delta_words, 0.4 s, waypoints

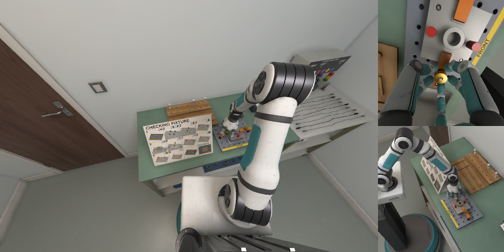R 279 773 505, 0 100 0, -38 0 -92, 33, tips 0 -24 146, 24 -8 146, 15 20 146, -15 20 146, -24 -7 146. Base. Camera 861, 0 81 59, 100 0 0

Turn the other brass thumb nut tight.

R down 1 cw 10 close 10t500504500i494502500m498497500r502496500l504501500
